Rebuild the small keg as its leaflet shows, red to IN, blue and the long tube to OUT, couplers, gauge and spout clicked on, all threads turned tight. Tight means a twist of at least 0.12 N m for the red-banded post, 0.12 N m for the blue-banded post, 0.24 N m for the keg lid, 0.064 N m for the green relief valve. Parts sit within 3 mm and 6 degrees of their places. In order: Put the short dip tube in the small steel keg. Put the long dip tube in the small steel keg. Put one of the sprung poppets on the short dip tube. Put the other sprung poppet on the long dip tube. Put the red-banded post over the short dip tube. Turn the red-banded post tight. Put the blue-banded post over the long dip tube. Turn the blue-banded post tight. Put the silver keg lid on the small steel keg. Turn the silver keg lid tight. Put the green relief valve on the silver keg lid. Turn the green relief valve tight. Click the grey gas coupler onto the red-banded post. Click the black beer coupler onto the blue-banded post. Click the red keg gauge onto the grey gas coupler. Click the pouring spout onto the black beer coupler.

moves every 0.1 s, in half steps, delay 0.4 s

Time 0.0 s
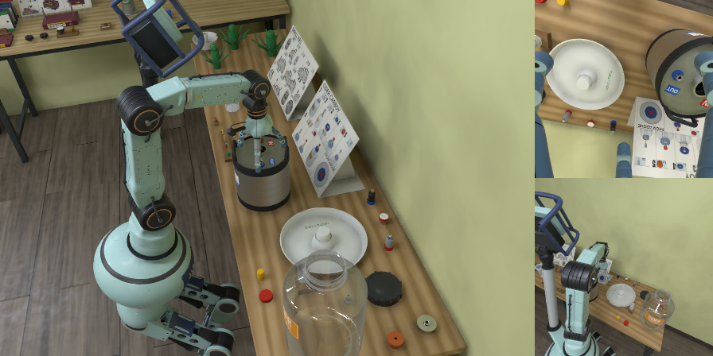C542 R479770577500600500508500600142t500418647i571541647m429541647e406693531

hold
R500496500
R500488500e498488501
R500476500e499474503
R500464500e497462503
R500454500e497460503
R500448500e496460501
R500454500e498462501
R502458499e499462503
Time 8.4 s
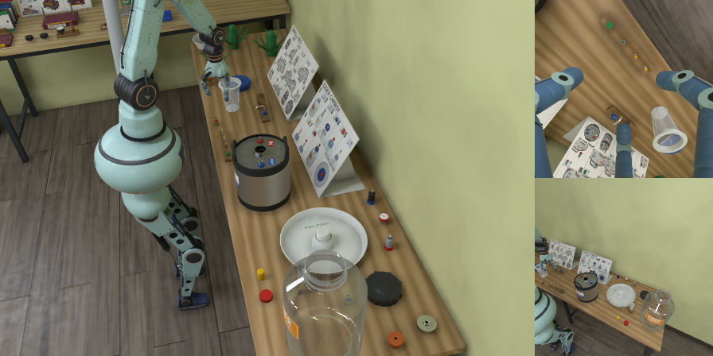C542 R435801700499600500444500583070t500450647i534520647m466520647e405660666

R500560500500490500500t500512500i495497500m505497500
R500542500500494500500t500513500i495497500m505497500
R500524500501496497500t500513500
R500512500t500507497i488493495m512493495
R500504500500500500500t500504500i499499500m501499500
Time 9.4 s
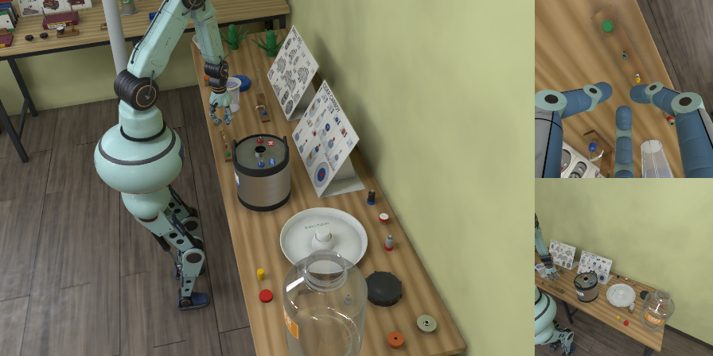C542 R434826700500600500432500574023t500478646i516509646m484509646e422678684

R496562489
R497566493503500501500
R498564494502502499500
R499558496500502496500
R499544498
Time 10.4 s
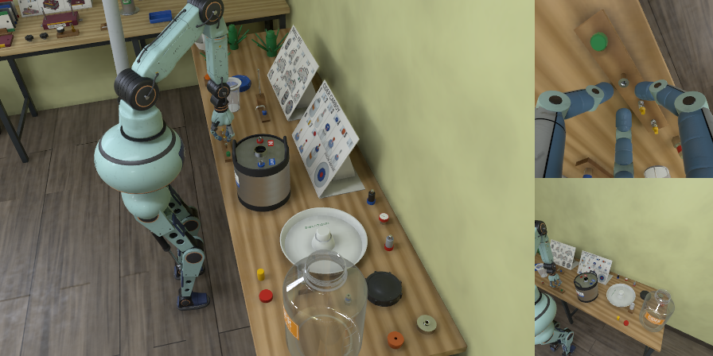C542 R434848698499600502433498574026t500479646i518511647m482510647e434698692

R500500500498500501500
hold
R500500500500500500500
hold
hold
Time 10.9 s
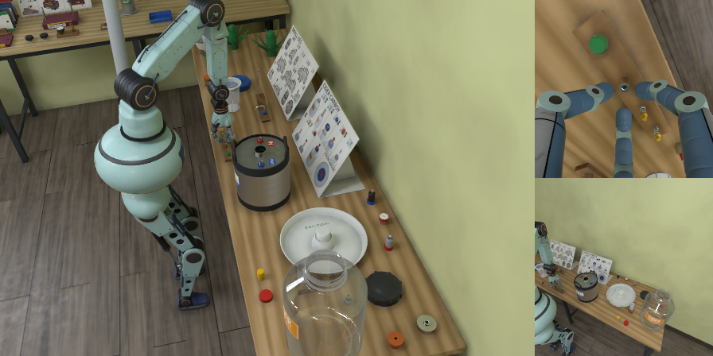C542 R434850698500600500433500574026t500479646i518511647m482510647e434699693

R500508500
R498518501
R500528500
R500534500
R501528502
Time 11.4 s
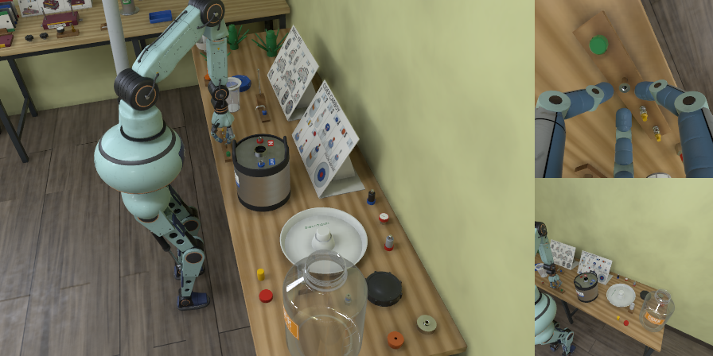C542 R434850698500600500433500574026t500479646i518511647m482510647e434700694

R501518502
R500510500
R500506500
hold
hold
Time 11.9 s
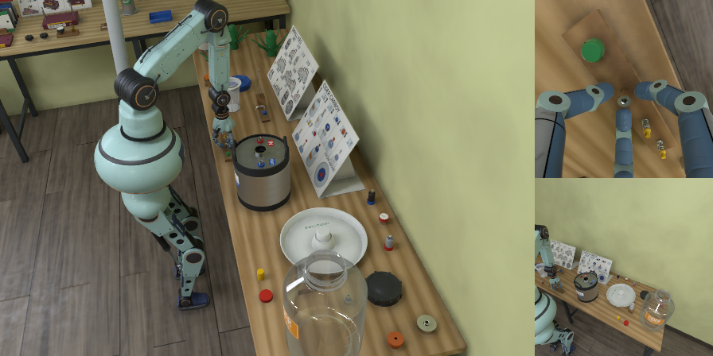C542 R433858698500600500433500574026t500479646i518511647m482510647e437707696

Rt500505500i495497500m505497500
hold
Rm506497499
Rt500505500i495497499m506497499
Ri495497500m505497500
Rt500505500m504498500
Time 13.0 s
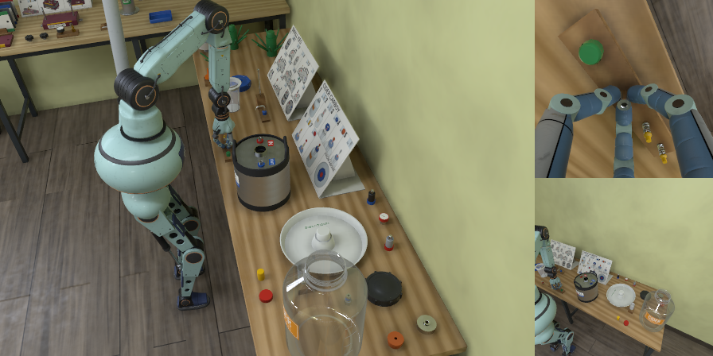C542 R434858698500600500433500574007t500488646i510506647m491505647e437708696

Rm506497495
hold
Rm505497497
hold
hold
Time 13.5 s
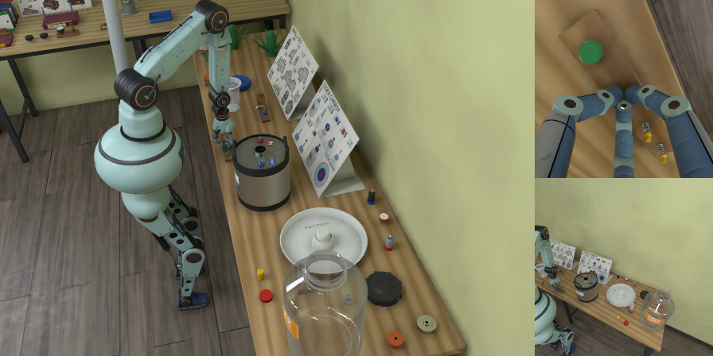C542 R433858698500600500433500574003t500490646i509505647m493504647e437708696

R500494500
R500486500
R500474500
R501466497
R506454489502502499500
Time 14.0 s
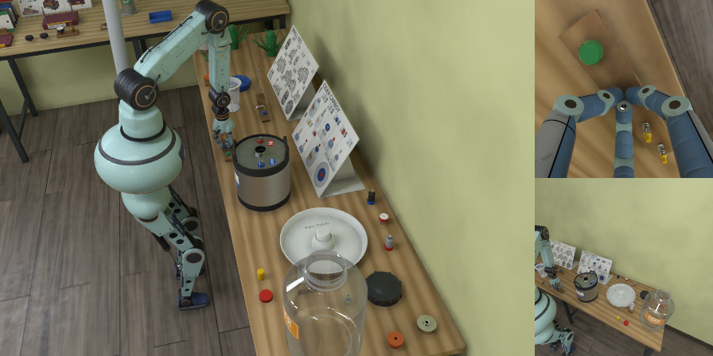C542 R434858698500600500433500574003t500490646i509505647m493504646e437707696

R515444479503506501500
R526436466503512503500
R534428455503518503500
R541422445501524502500
R545416439499526503500
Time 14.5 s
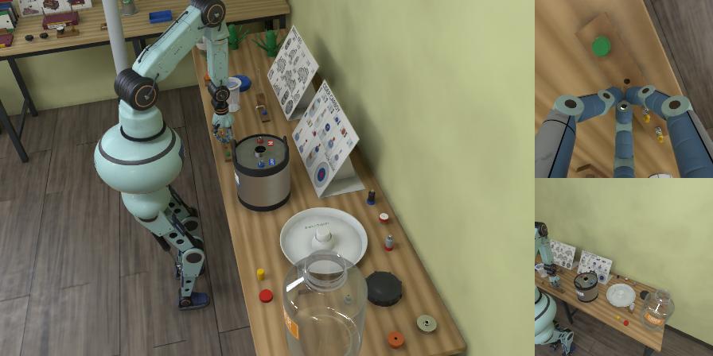C542 R436845695500600502435498576003t500490646i509505646m493504646e435697690

R546414437498528501500
R548412436496528500500
R547414439496528500500
R549416438496528500500
R554418434497528499500i495496497
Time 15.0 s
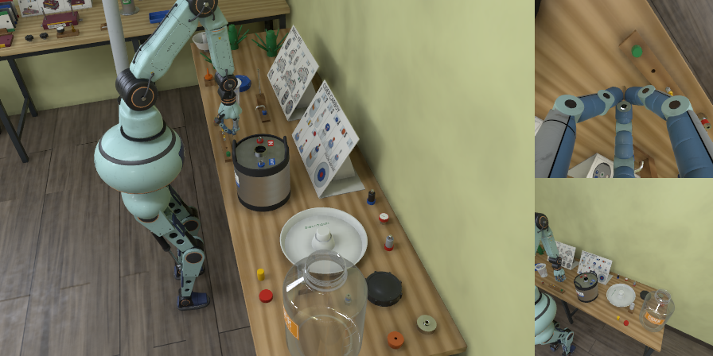C542 R447825681499600503453497588003t500490646i509505646m493504646e430677669

R555422431498528501500
R562434427498528501500
R564452421498528501500
R559476430498524501500
R551492439498520501500
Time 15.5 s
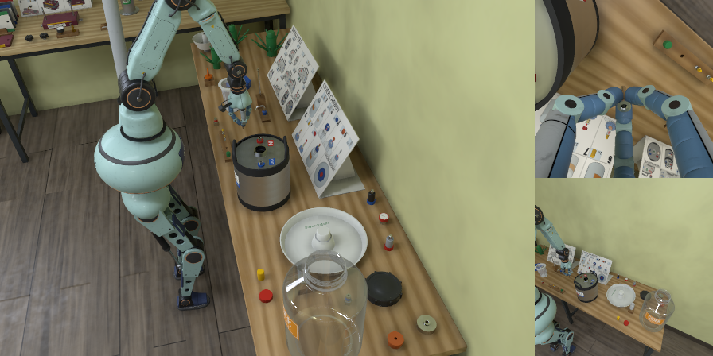C542 R462800662500600501480499598003t500490646i509505647m493504646e418663651

R534512461497514499500
R518522480499510498500
R507520491
R503512497
hold
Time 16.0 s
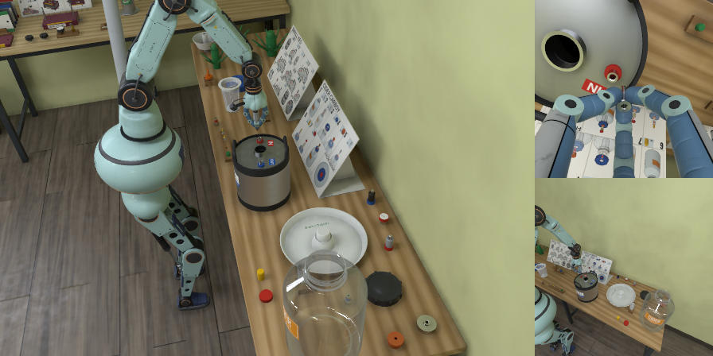C542 R475797646500600500499500600003t500490646i509505647m493504646e421664643

hold
hold
R497502499
R496504500498500501500
R496504500
R496504500m504496497
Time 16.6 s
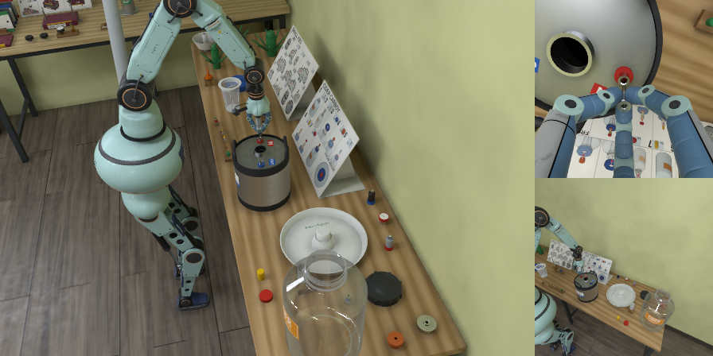C542 R475799645500600501500499600003t500490646i509505647m493504646e424665643

R497506499
R500508500
R500508500
R500508500
R500510500
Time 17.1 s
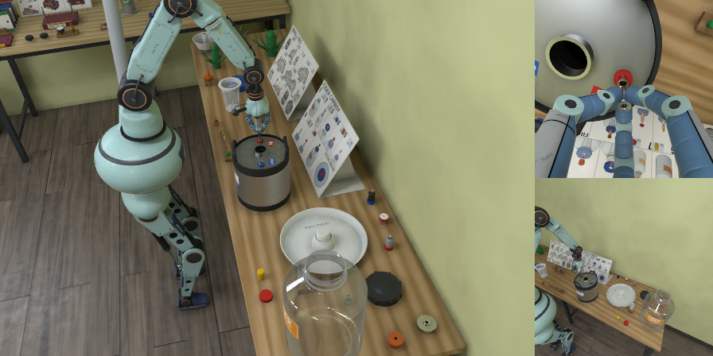C542 R474800645500600500500500600003t500490646i509505647m492504646e424666643

R500510500
R500506500
hold
hold
R502506499
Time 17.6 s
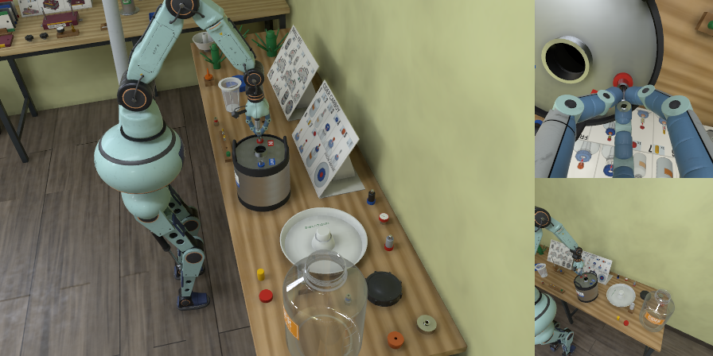C542 R474803645500600500500500600003t500490646i509505646m492504646e426667643

R502512499
R502512499
R500508500
hold
R500502500
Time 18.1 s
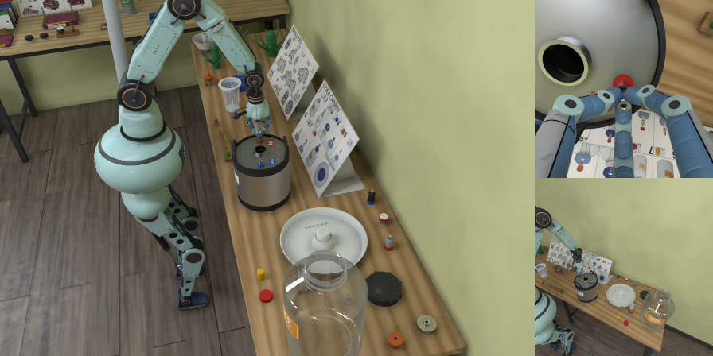C542 R475805645500600500500500600003t500490646i509505646m492504646e427668643

Rt500506497i495496497m505498498
R500500500
Rt500504498i496497498m503498499
Rt500501499i499499499m501499499
Rt500499500i501500500m499500499
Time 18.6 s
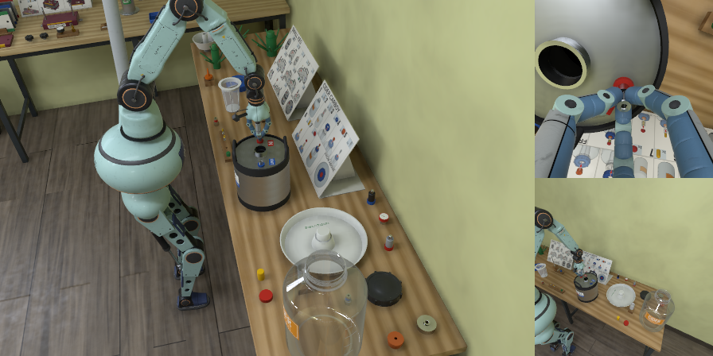C542 R475806645500600500500500600003t500490646i509505647m492504646e428669643

Rt500496500i503502500m497501499
Rm497501500
hold
Rm498501500
R500504500m499501500
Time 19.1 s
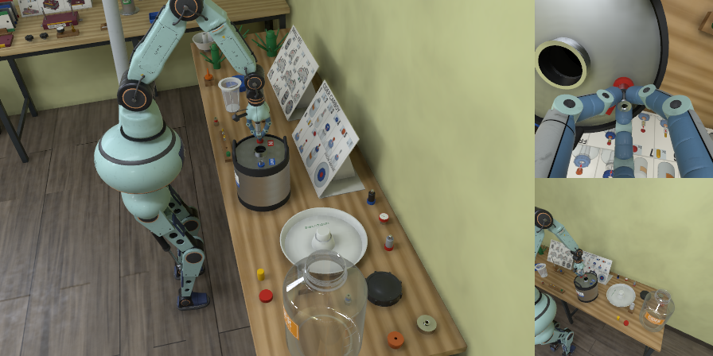C542 R475805645500600500500500600006t500488646i510506647m491505646e428669643

R500506500t500495500i505503500m495504500
R500504500
hold
hold
hold
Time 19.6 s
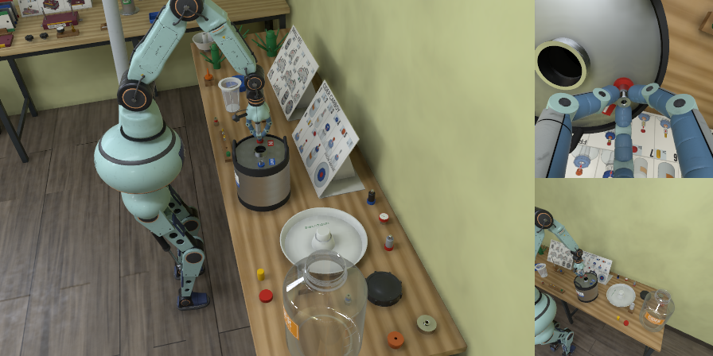C542 R474806645500600500500500600012t500485646i513507647m488507646e428669643

R500496500
R500490500
R500476500
R500466500
R500472500
R500484500
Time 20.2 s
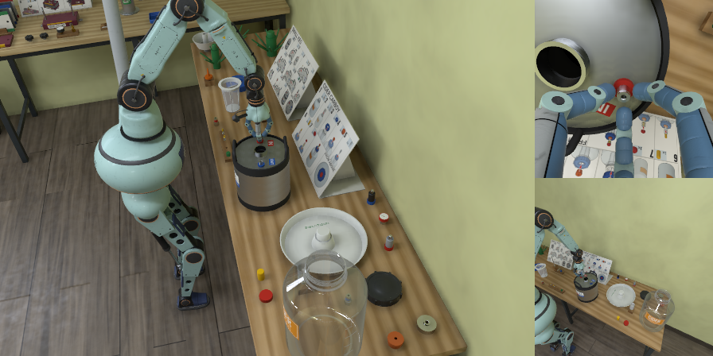C542 R475806645500600500500500600022t500481646i517510647m484509646e428668643

R500494500
hold
hold
hold
R499494526t500498500i501501500m498501500
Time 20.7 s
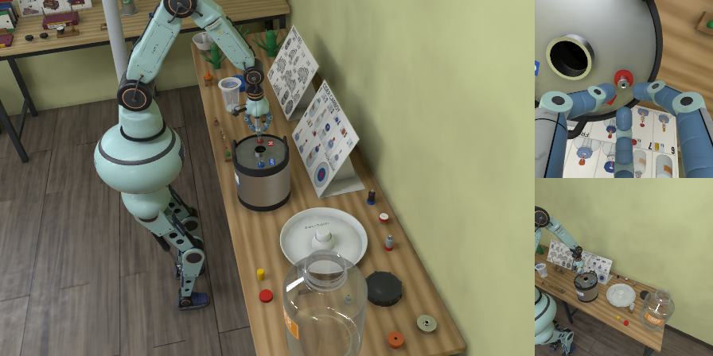C542 R474800645500600500500500600022t500481646i517510647m484509646e424665643

R498488555
R496490577
R497498591
R498504606
R497506615
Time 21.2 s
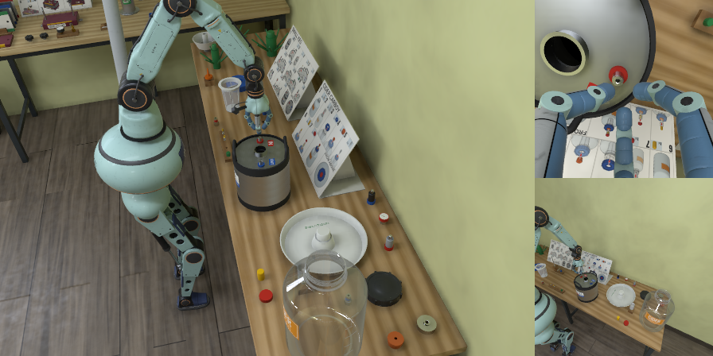C542 R474798651500600500500500600024t500480646i517510647m483510646e423665645

R496508615
R496510615
R496508617
R496508617
R496510617
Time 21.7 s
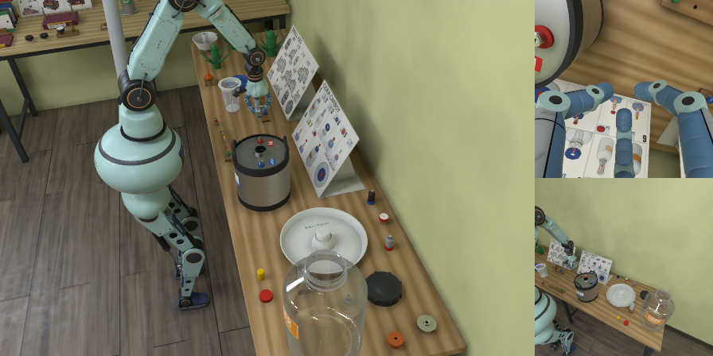C542 R473799679500600499500501600025t500479646i518510647m482511646e423668659

R496510617
R496508617
R496508615
R497508613
R497508615
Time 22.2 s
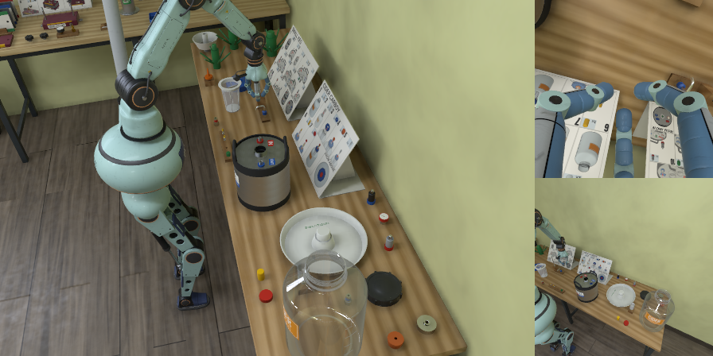C542 R472802714500600499500501600025t500479646i518510647m482511646e425675675

R496508617
R497510615
R497510615504500500500
R496508611
R497506598502500499500
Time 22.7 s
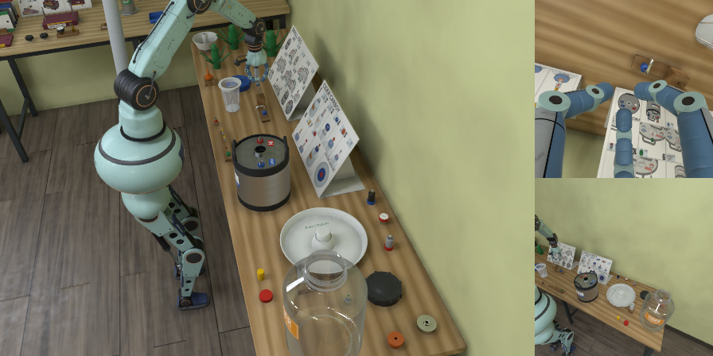C542 R471804746500600499500501600025t500479646i518510647m482511646e425687692

R497506581
R499506558
R500504539
R499502524
R501500513
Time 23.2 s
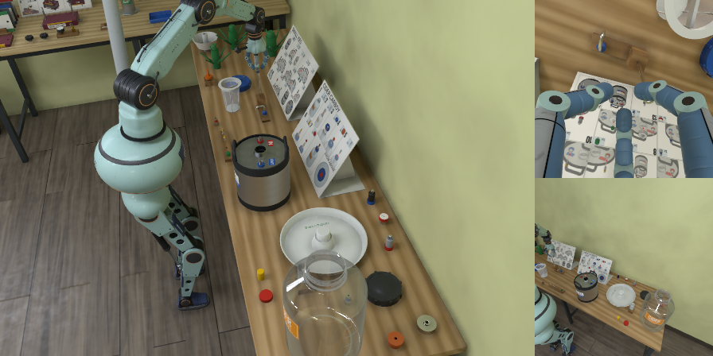C542 R471806772500600499500501600025t500479646i518510647m482511646e425706707

R500500504
R501500502
hold
hold
R500504494
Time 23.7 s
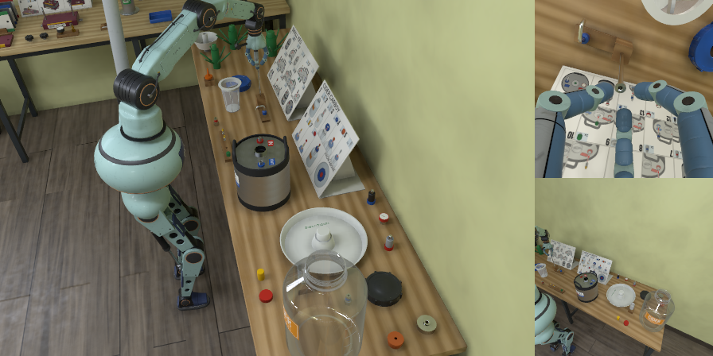C542 R470806777500600500500500600025t500479646i518510647m482511646e425712710

R500510489
R501522491
R501532497
R500530500
R501518502
R500510500
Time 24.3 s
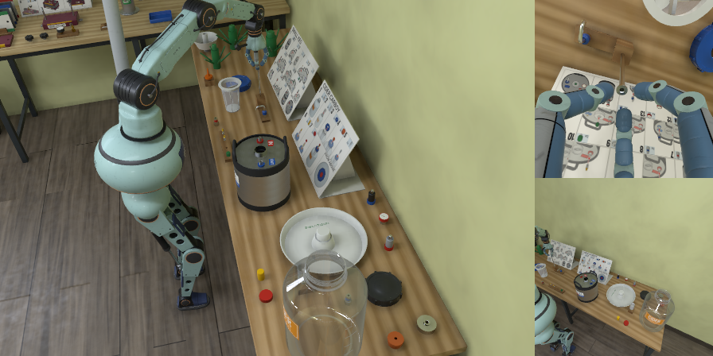C542 R471809776500600500500500600025t500479646i518510647m482511646e425711710

R500506500
hold
hold
R500500500t500504500i495497500m504498500
hold
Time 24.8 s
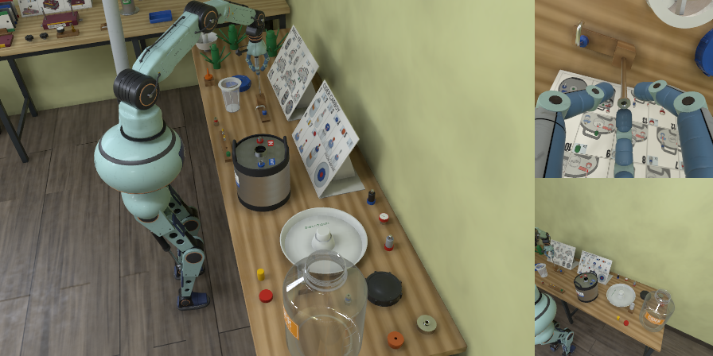C542 R471814776500600500500500600025t500479646i518510647m482511646e425714710

Rt500504500m504498500
Rt500504500i495497499m504497500
Rt500504500i495497499m504497500
Rt500504500i495497500m504497500
Rt500504500i496498500m504498500
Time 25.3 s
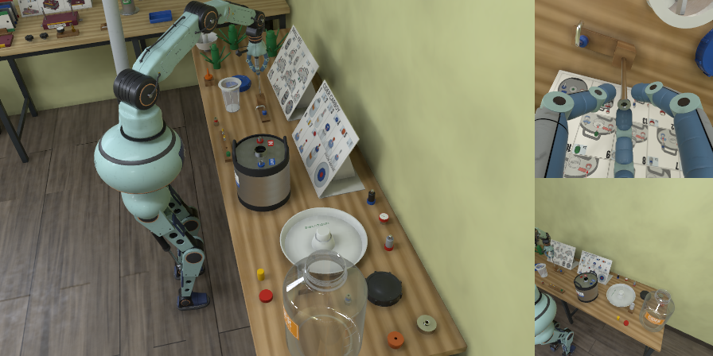C542 R471814776500600500500500600017t500483646i514508647m486509646e426714710

Rt500504500i496498500m504498500
Rt500504500i496497500m504498500
Rt500501500i498498499m502499499
Rt500504498i494496496m506496496
Rt500504497
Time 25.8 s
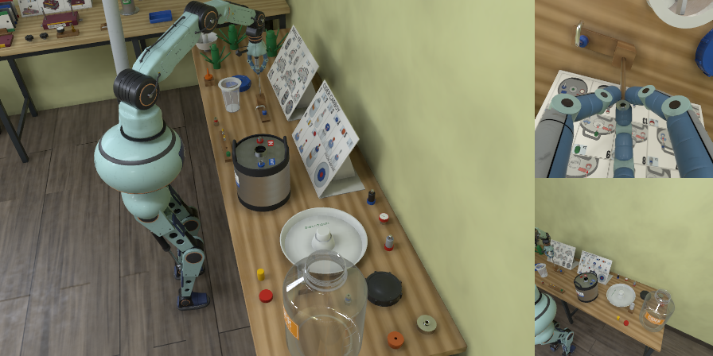C542 R471814776500600500500500600005t500489647i508505647m490506647e426714710

hold
hold
Ri495498497
hold
hold
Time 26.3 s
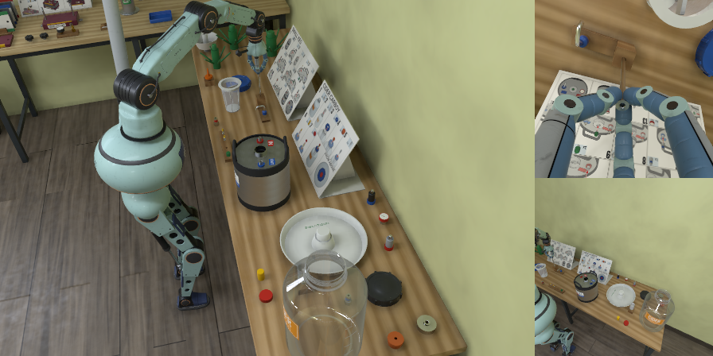C542 R471814776500600500500500600003t500489646i507504646m491505646e426714710

R500494500
R500486500
R500476500
R500466500
R500452500
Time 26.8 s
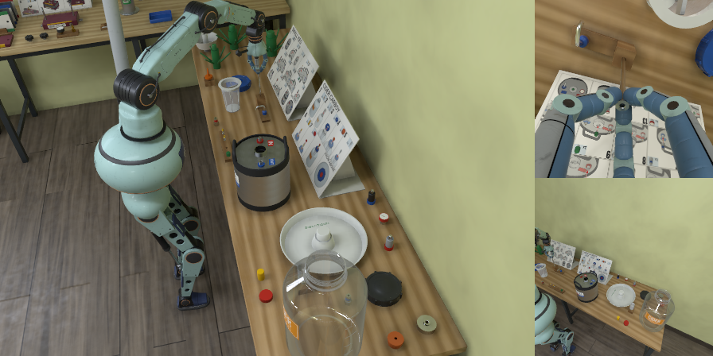C542 R471813776500600500500500600003t500489646i507504646m491505646e425714710

R499442498
R499432498
R500426500
R500442500
R500468500
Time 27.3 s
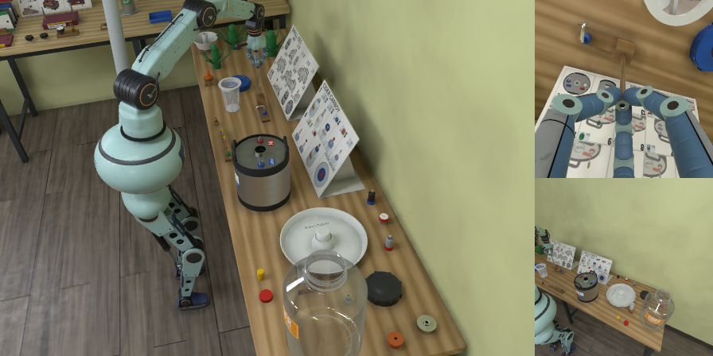C542 R471801776500600500500500600003t500489646i507504646m491505646e424708708

R500486500
hold
hold
hold
R500492494500504500500
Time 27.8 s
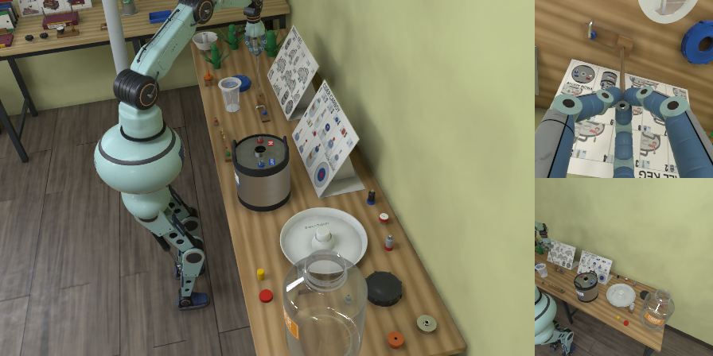C542 R471790776500600500500500600003t500489646i507504646m491505646e423703707

R500484483500506500500
R500480466500508500500
R500476451500508500500
R498470434500508500500
R497468420500508500500
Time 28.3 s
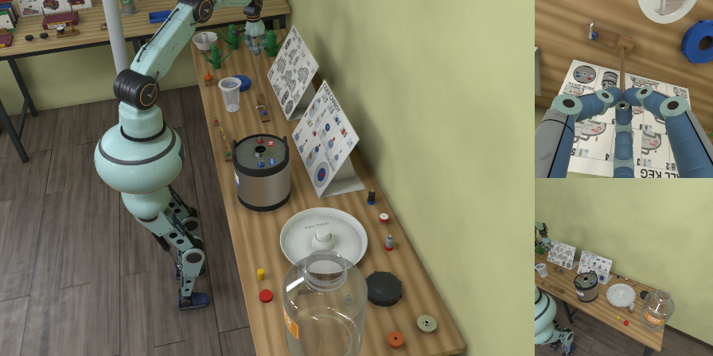C542 R470788774500600500502500600003t500489646i507504646m491505646e422700705

R497468411498508501500
R498468406498506501500
R498470406498506501500
R498470406498508501500
R498470406498508501500
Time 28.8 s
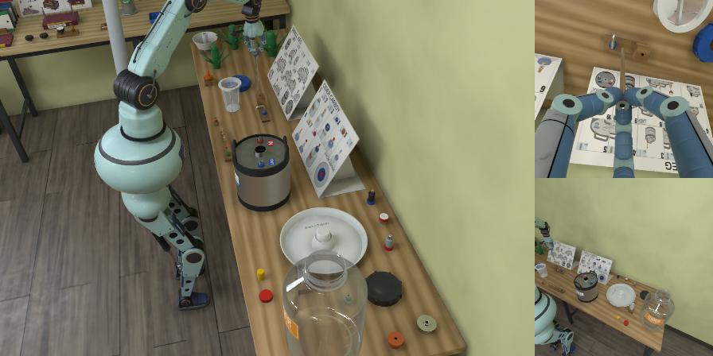C542 R470781755500600500510500599003t500489646i507504646m491505646e420683692

R497470405498508501500
R498470406498508501500
R498470406498508501500
R497470405498508501500
R498470406498508501500
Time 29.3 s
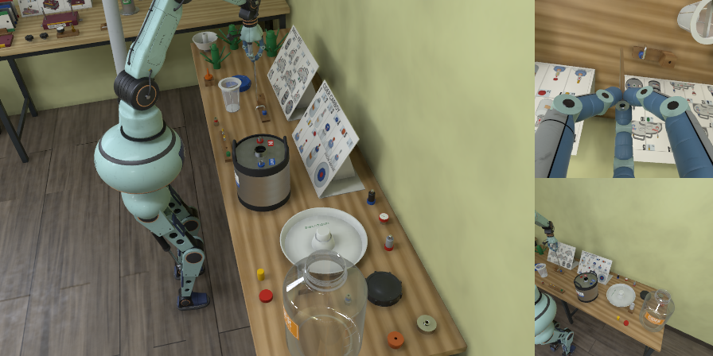C542 R469773729500600500517499599003t500489646i507504646m491505646e414668675

R498470406498506501500
R498470406498506501500
R498470406498508501500
R499472408498508501500
R500472406498508501500i496497498m505496497
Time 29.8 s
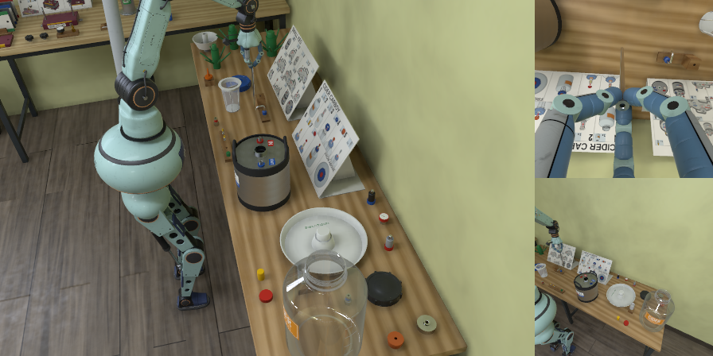C542 R469763701500600500525499597003t500489646i507504646m491505646e406659659

R499472404498508501500
R497474405498508501500
R498474406498508501500
R499476404498508501500
R498478402498506501500
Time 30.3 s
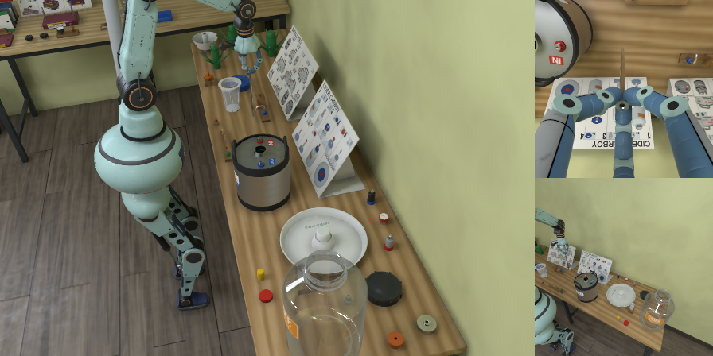C542 R468756678500600501531499595003t500489646i507504646m491505646e396653647

R498482402497506499500
R499484404497508499500
R498484402498508501500
R498488402498508501500
R500494412498508501500
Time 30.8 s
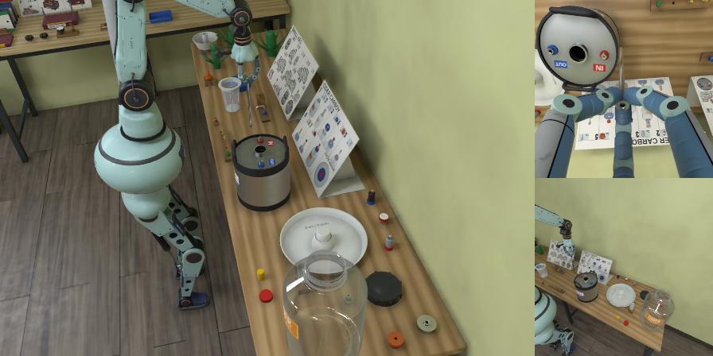C542 R467750651500600501537499593003t500489646i507504646m491504646e388651642

R501496420498508501500
R501500435498506501500
R499506447497508499500
R500510461497508499500
R501512470498508501500
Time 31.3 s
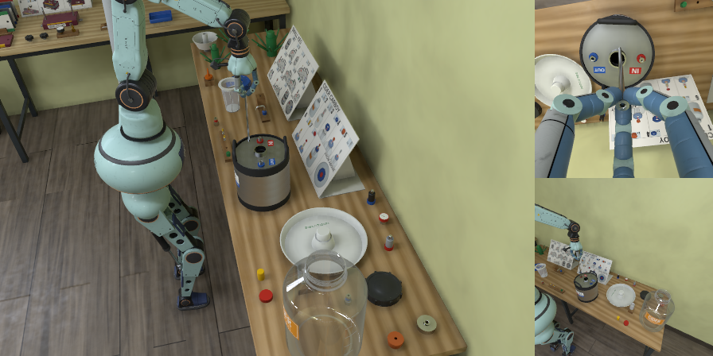C542 R467748625500600501545499589003t500489646i507504646m491504646e387651639

R501512480498508501500
R500512489498506501500
R500508496498504501500
R500506500
hold
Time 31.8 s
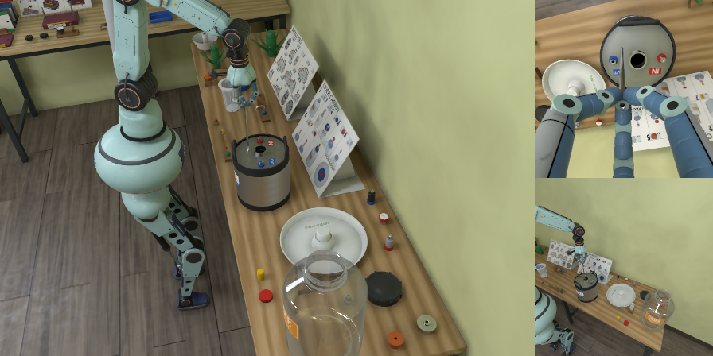C542 R466750616500600501551500586003t500489646i507504646m491504646e389652638

hold
hold
R504502499
R507504497
R513506495
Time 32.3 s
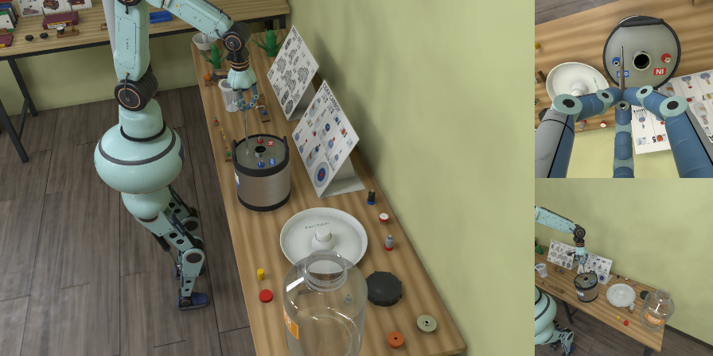C542 R466752616500600500552500585003t500489646i507504646m491504646e390652637

R517506493
R520506492
R522504491
R524504491
R524506491
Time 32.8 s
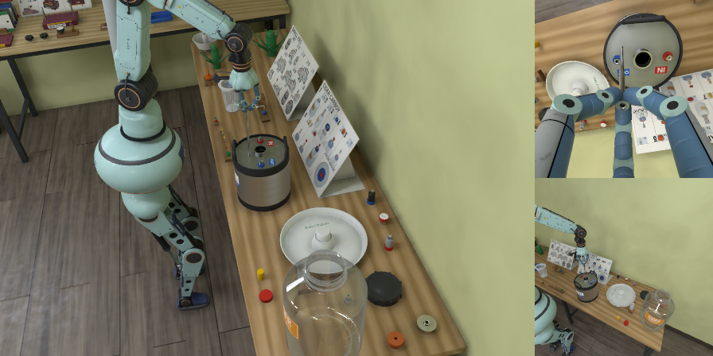C542 R469753615500600500552500585003t500489646i507504646m491504646e393652637

R520506492
R517506493
R513504495i495497497m506498497
R509504496
hold
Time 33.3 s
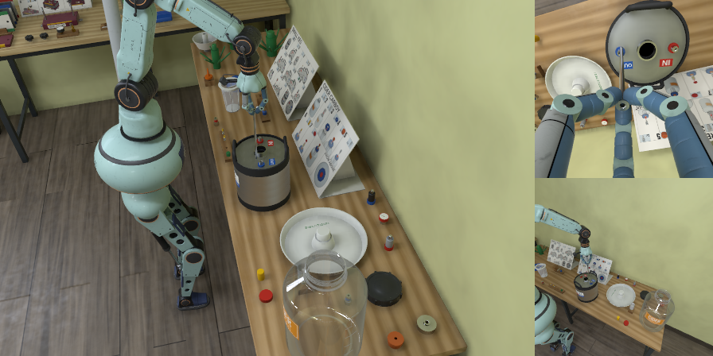C542 R476754612499600500552500585003t500489646i507504646m491504646e399654635

hold
R500500500
Rm505496497
hold
R500502500
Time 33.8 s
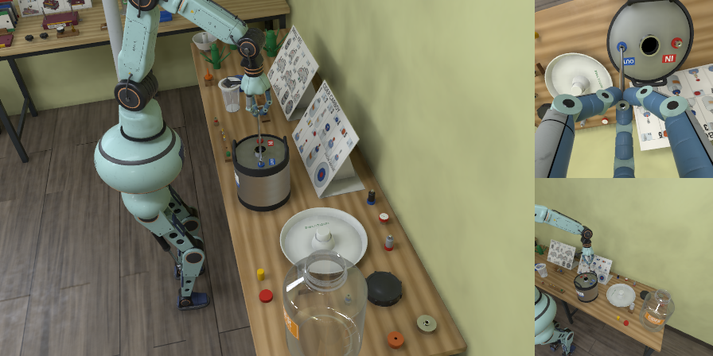C542 R477755612500600500552500585003t500489646i507504646m492505646e401655634

R500506500
R502508499
R502508499
R500510500
R498510501
